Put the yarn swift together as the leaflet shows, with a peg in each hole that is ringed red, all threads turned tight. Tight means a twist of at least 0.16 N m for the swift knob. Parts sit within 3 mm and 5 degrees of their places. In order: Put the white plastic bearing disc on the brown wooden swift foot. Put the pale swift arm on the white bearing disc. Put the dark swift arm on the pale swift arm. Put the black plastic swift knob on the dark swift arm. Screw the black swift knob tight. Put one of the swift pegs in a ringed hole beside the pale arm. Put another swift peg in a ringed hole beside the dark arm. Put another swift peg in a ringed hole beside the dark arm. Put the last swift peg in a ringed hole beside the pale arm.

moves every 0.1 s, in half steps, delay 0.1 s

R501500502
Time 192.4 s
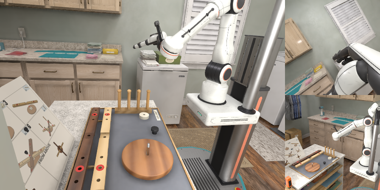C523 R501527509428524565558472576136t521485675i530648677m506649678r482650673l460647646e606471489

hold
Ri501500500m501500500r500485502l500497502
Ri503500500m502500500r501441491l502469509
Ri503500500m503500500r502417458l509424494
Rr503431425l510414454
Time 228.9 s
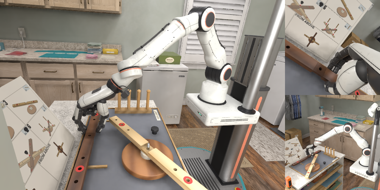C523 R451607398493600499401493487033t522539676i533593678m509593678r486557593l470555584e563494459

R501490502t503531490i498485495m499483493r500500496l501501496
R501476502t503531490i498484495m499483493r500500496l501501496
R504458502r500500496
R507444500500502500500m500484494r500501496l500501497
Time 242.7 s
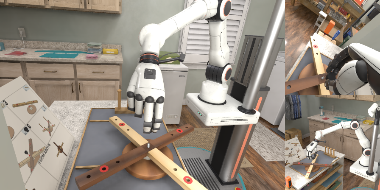C523 R508579368499600501502501400022t522542676i535582678m508588678r486561579l469559572e579482465

R499538491499480498500
R501534497498492497500
R501520502
R501506502t503530490i496486495m500484493
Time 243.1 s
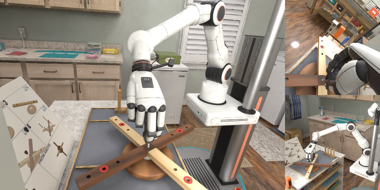C523 R508586365500600500521500402022t522542676i535582678m508588678r486561579l469559572e572488459

Rt503523493i497490496m500488495l500501500
hold
R502498503
R503500505t502523493
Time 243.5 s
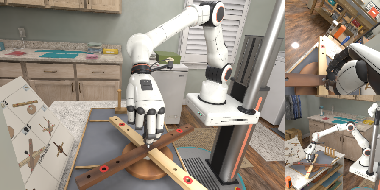C523 R508587365500600500521500402022t522542676i534583678m509588678r486561579l468560572e572488459

R506502506
R509504506501500502500
R509506506
R508504505
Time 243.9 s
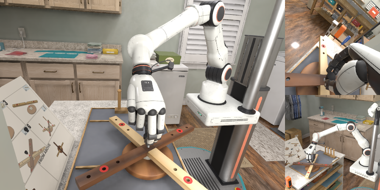C523 R509588366500600501520501402022t522542676i534583678m509588678r486561579l468560572e572487460

R505504504
R503504501
R500504500
R500502500
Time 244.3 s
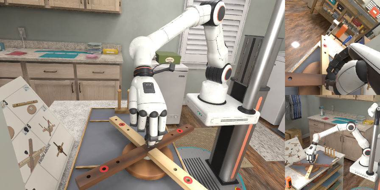C523 R509589366500600501520501402022t522542676i534583678m509588678r486561579l468560572e572488459

hold
hold
R502500503
R502502503
R502504503
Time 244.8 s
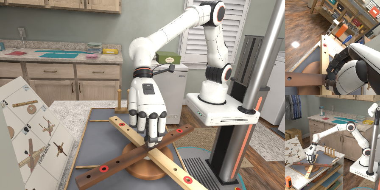C523 R509590366500600501520501402022t522542676i534583678m509588678r486561579l468560572e572488459

R502504503500504500500
R501502502500530500500
R504498502498556501500t502524492i497488496m500486494
R504498502498566501500t502528492i497487496m499485494
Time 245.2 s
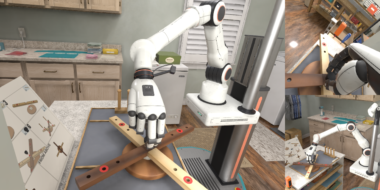C523 R509591366500600501505501400022t522542676i534583678m509588678r486561579l468560572e576485462

R502498503498556501500t503531490i497486495m499483493
R502500503501544502500t504532489i497484494m499482492
R502500503501536502500
R502500503501536502500
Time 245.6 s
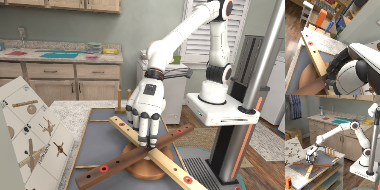C523 R509591366501600500466501406022t521543676i534583678m508589678r486561579l468560572e583481464

R502500503501536502500
R502500503501536502500
R502500503501534502500
R502500503501534502500
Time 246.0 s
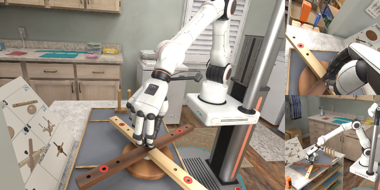C523 R509591365500600500442500418022t521543676i535583678m508589678r486561579l468560572e587479464

R503500505501532502500
R503500505501532502500
R502500503501532502500
R502500503503534501500
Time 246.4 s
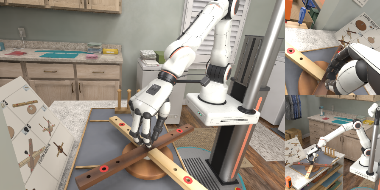C523 R509591365500600500424500435022t521543676i535583678m508589678r486561579l468560572e589479464

R502500503503542501500
R502500503501550502500
R501498504501554502500
R501498504500558500500
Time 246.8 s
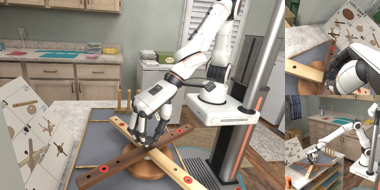C523 R509591365500600500407500463022t522543676i535583678m508589678r486561579l468560572e590481459

R501498504500570500500
R501498504503584501500
R502498503503590501500
R502498503502590499500
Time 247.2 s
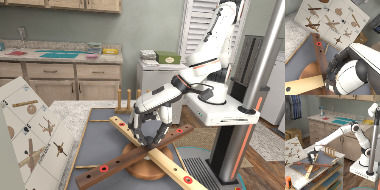C523 R508591365499600499402500519022t522543676i535583678m509589678r486561579l468560572e588487447

R503498505502588499500
R503498505502584499500
R503498505502580499500
R505498504501572497500
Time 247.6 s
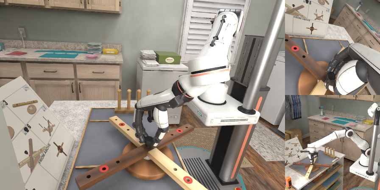C523 R508591365499600500428499569022t523543676i535583678m509588678r486561579l468560572e583498436

R505498504501562497500
R505498504501556497500
R504498502499552498500
R504498502499534498500
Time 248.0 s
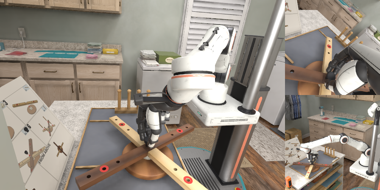C523 R508591366499600501475499597022t523543676i535583678m509588678r486561579l468560572e573519424

hold
R506498501
hold
Rt502525492i496487496m500485494
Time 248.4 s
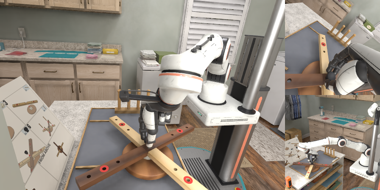C523 R508591366499600501485499599022t523543676i535583678m509588678r486561579l468560572e571522423

Rt501510498i499495499m500494498
R506496501t500499500i501500500m500501500
Ri500501500
Rt499498499i499501499m500501499
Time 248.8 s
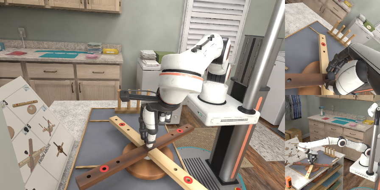C523 R508591366499600501485499599026t523542676i536586679m509591679r486561579l468560572e571522423

Rt499498499i499501499m500501499
Rt499495500i500505499m500504499r500499501l500499501
Rt499494501i500511500m500507500r500498506l501498505
Rt499496501i499512500m500506500r500498505l501497507
